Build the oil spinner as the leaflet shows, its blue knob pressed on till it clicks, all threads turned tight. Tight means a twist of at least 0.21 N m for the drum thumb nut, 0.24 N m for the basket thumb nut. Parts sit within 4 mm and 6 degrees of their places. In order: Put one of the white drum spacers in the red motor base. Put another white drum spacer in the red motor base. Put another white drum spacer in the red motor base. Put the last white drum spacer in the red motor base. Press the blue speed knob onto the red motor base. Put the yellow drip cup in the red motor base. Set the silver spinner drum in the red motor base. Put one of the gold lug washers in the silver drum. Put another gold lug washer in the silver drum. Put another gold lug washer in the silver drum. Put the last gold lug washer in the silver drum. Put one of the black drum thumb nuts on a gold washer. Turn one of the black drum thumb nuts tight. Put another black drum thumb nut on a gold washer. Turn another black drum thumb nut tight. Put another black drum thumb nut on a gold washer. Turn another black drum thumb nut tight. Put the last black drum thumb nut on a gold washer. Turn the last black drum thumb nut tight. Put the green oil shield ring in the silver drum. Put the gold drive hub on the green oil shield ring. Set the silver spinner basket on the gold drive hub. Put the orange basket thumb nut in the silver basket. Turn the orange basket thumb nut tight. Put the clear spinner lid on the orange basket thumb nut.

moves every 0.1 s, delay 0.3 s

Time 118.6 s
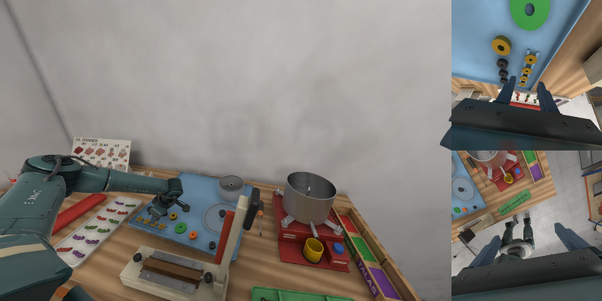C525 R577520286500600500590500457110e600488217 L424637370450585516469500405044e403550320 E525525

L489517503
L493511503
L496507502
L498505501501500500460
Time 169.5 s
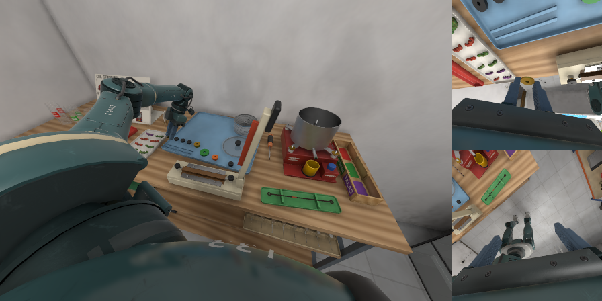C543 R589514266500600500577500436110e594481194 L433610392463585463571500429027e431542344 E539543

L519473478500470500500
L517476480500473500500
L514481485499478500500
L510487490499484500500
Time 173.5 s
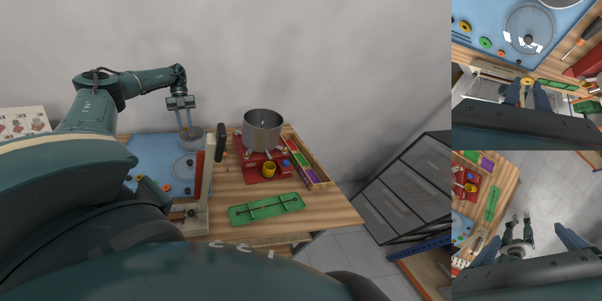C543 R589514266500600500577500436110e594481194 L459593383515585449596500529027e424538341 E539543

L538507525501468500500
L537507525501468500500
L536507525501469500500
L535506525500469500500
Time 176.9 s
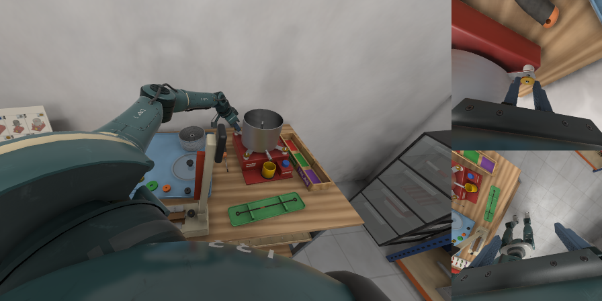C543 R589514266500600500577500436110e595481194 L516619421548585524456500590027e451548348 E539543

L500504500499500500511
hold
hold
hold
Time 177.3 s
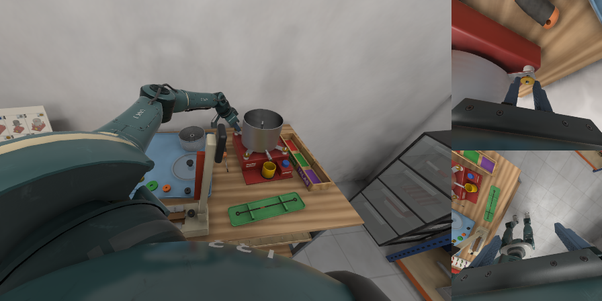C543 R589514266500600500577500436110e595481194 L516619421548585523456500590027e451548348 E539543

L500497501
L499485501
L498473501500501500506
L489473498500509500500
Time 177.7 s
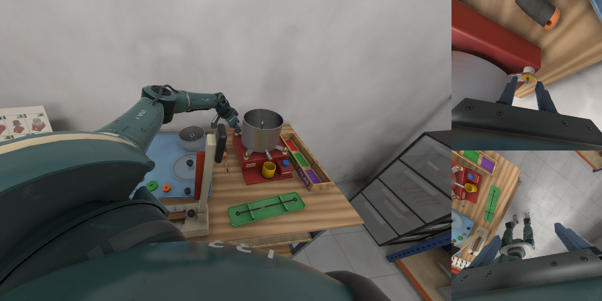C543 R589514266500600500577500436110e595481194 L516620421548585523456501590038e452549348 E539543

L481482492500519500500
L478494481500526500500
L479504469500530500500
L479507464500532500500
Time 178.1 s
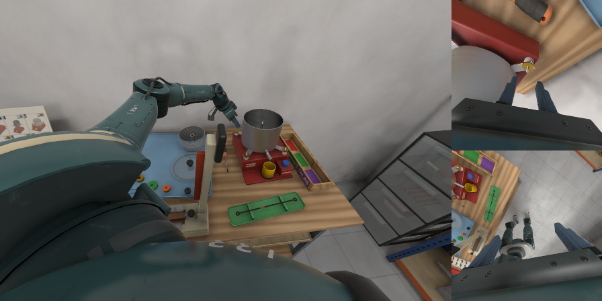C543 R589514266500600500577500436110e595481194 L511609420550585516469500595038e447545348 E539543

L479507463500533500500
L478508464499533500500
L477508464499532500500
L477507463500532500500
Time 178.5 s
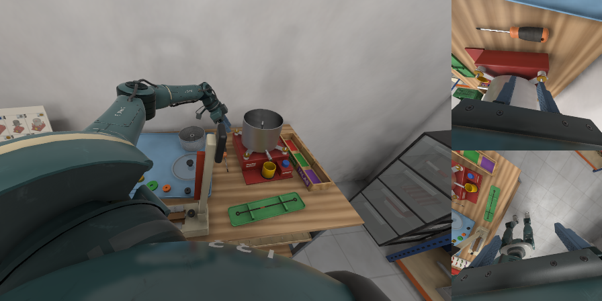C543 R589514266500600500577500436110e595481194 L503611407552585495510500599044e440546346 E539543

L476507463500532500500e489498498
L475507464500532500500
L475507464500532500500
L473507464499533501500
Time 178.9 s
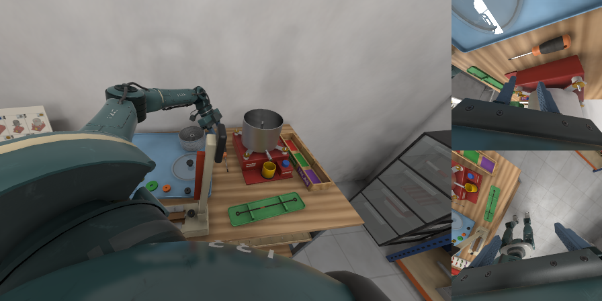C543 R589514266500600500577500436110e595481194 L493614391544585471556500583044e433547345 E539543

L473508463499533501500
L473508464500532500500
L472508464500532500500
L472507464499531500500
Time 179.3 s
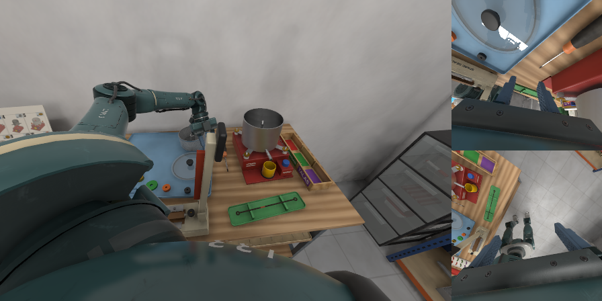C543 R589513266500600500577500436110e594481194 L479617373521585452592500540044e426545342 E539543

L472508465499531500500
L474513467500530500500
L478517471500525500500e491499495
L485521481500515500500
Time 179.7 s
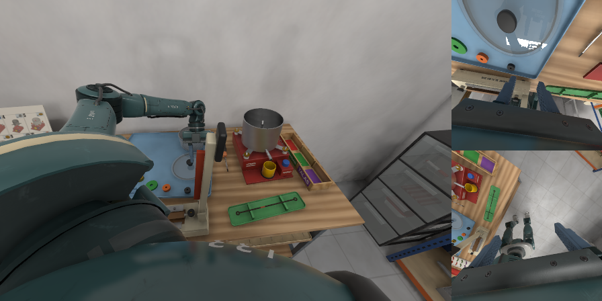C543 R589514266500600500577500436110e594481194 L468620359499585448600500498044e420545339 E539543

L493521491500506500500
L498514497
hold
L500500500500500500500
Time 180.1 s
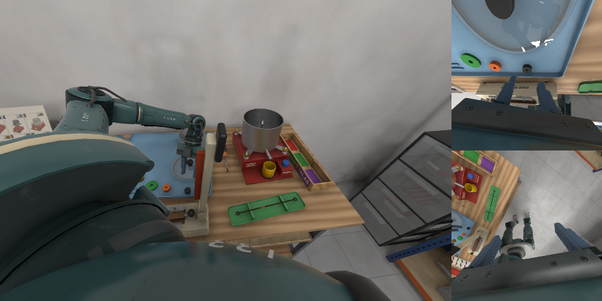C543 R589514266500600500577500436110e594481194 L460630348483585451594500467044e416546337 E539543

hold
L500501499
L499509494
L497518488499500501500
L496521486
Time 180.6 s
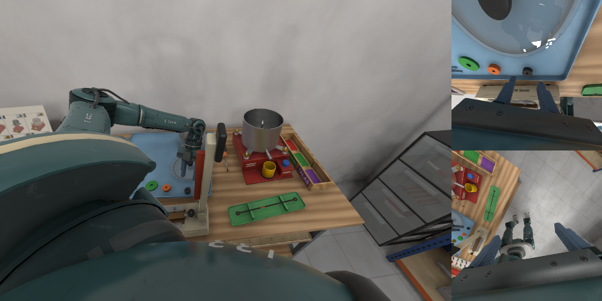C543 R589514266500600500577500436110e594481194 L460631348482585451594500466044e417546337 E539543

L496519487
L496515490
L497511493
L498508496
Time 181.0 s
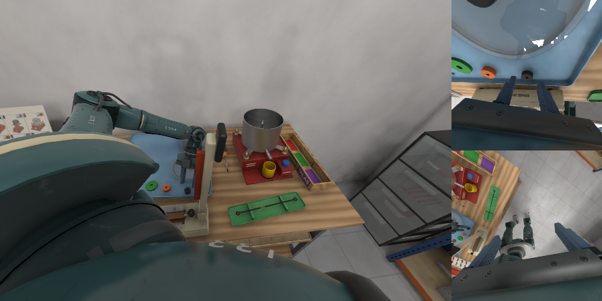C543 R589514266500600500577500436110e594481194 L458639342482585450594501466044e417549337 E539543

L499505498500500500460
L500502499500500500460
L500500500500500500460
L500500500500500500466
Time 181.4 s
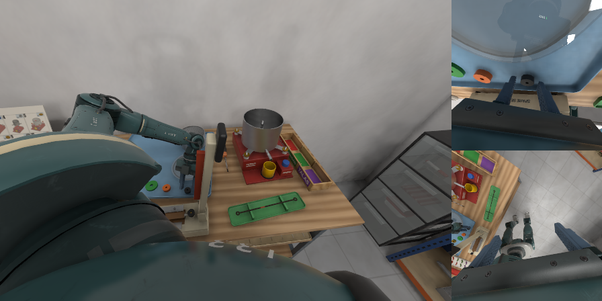C543 R589514266500600500577500436110e594481194 L457643340482585450594500466044e417550337 E539543

hold
hold
L501497500
L503485503500497500500
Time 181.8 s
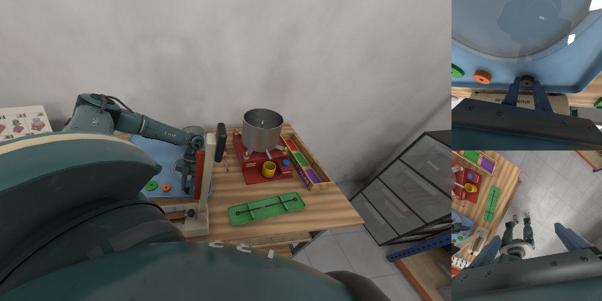C543 R589514266500600500577500436110e594481194 L457643340482585450594500466027e417550337 E539543

L507473509500493500500
L517472520500483499500
L526478531500473500500
L531481538500468500500
L533482541500467500500e515497509
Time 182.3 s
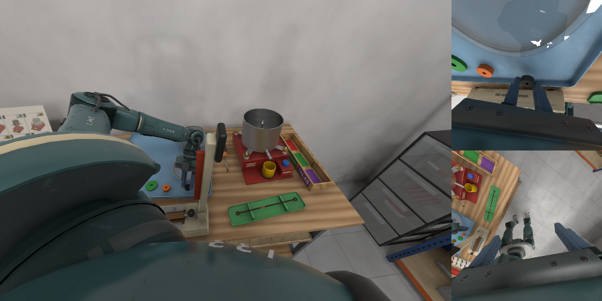C543 R589514266500600500577500436110e594481194 L460635343486585449597500475027e415547336 E539543

L532483540500467500500e516496509
L532483541500467500500
L531484541501467500500
L530484540501467500500
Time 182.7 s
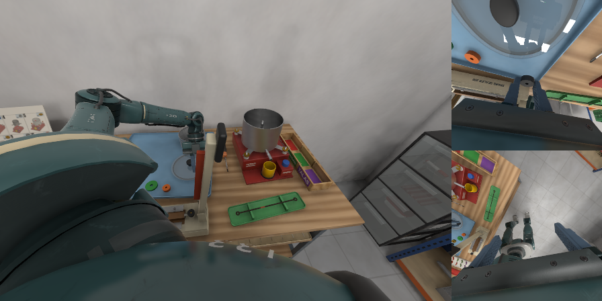C543 R589514266500600500577500436110e594481194 L473627360512584448597501523027e422546340 E539543

L530483540501466500500
L529484540500466500500
L528485540500467500500
L527485540501467500500
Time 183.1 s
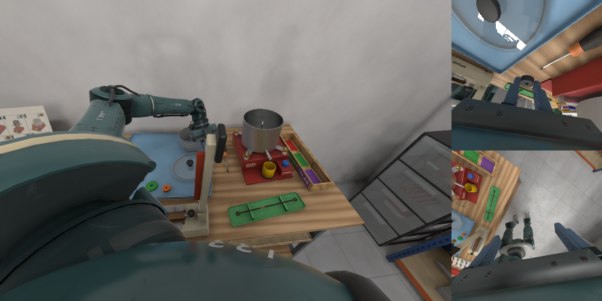C543 R589514266500600500577500436110e595481194 L487620378536585460574501568027e427547342 E539543

L526484540501466500500
L525484539501466500500
Re500501500 L524485539501467500500e517490506
L523486539500467500500
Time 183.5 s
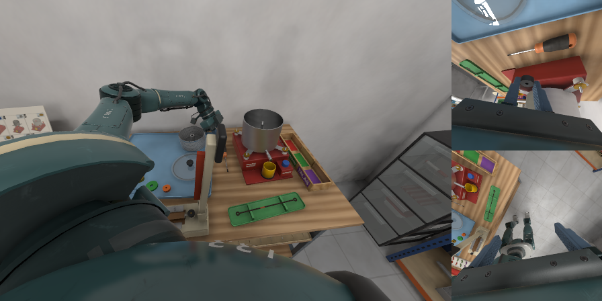C543 R589514266500600500577500436110e595481194 L500613395551585483531500595027e433545344 E539543

L522487537500468500500
L519492533500471500500
L513504523501480500500
L507514513501489500500
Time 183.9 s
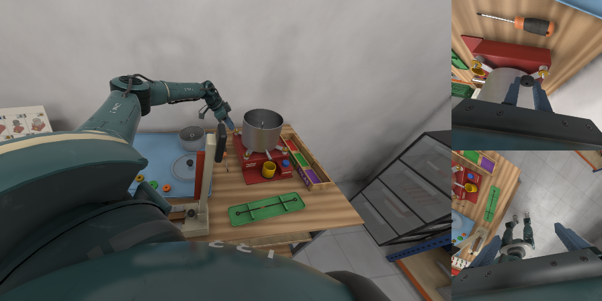C543 R589514266500600500577500436110e595481194 L509607410553585507487500599027e439542346 E539543

L502512505500495500500
L500504501
hold
hold
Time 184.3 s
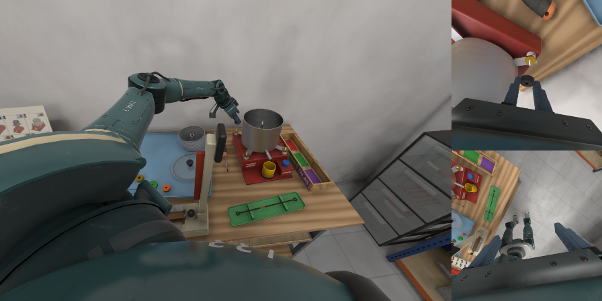C543 R589514266500600500577500436110e595481194 L515608421548584523457500590027e448542348 E539543

L500508499
L500516498
L500516498
L500512499
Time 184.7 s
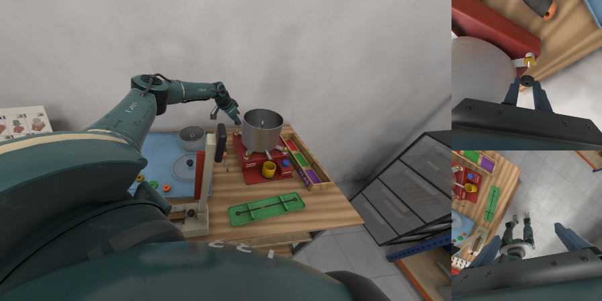C543 R589514266500600500577500436110e595481194 L515609421548585524455500590027e449542348 E539543

L500510500
L500507501
L500505500
hold
